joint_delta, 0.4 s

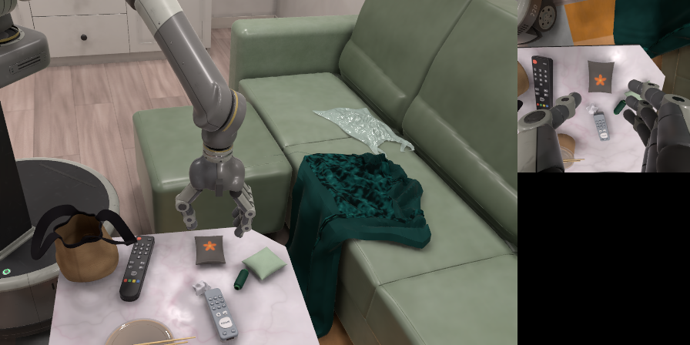R joints 82 65 -28 65 13 67 -75, -16 -693 566, 0 0 -100, 55 -83 0, 78, tips 0 -52 176, 30 50 178, 0 50 178, -30 50 178. Torso joints 509. Camera -723 -1076 1303, 74 31 -60, 43 -90 8

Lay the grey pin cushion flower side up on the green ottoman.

R502521513516522454507501t500500500i500501500m500501500r500501500
